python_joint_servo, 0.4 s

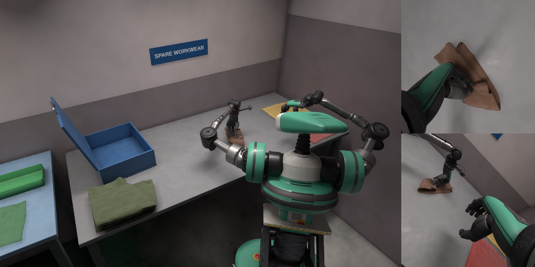R joints 122 35 -73 102 -89 64 -163, 553 37 203, 12 17 -98, 57 79 21, 48, tips 15 15 125, 21 79 126, 4 78 126, -13 79 121, -27 81 109. L joints 109 61 -77 84 88 -104 41, 546 342 31, -61 -16 -77, -73 -25 63, 0, tips 14 -40 125, 22 -52 126, 4 -53 126, -13 -49 122, -28 -50 110. Torso joints 92. Base. Camera -898 207 1003, 81 21 -55, 22 -97 -4
right.servo_j([2.133, 0.613, -1.271, 1.776, -1.546, 1.114, -2.838])
right.gripper.move(0.048)
right.move_thumb(0.015, 0.015, 0.125)
right.move_index(0.021, 0.079, 0.126)
right.move_middle(0.004, 0.078, 0.126)
right.move_ring(-0.013, 0.079, 0.121)
right.move_little(-0.027, 0.081, 0.109)
left.servo_j([1.896, 1.062, -1.350, 1.473, 1.537, -1.816, 0.711])
left.gripper.move(0.000)
left.move_thumb(0.014, -0.040, 0.125)
left.move_index(0.022, -0.052, 0.126)
left.move_middle(0.004, -0.053, 0.126)
left.move_ring(-0.013, -0.049, 0.122)
left.move_little(-0.028, -0.050, 0.110)
torso.move(0.092)
base.move(0.000, 0.000, 0.000)

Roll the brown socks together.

left.servo_j([1.895, 1.091, -1.340, 1.526, 1.513, -1.781, 0.730])
left.gripper.move(0.041)
left.move_thumb(0.015, -0.018, 0.124)
left.move_index(0.021, -0.074, 0.125)
left.move_middle(0.004, -0.075, 0.125)
left.move_ring(-0.012, -0.074, 0.122)
left.move_little(-0.028, -0.074, 0.110)
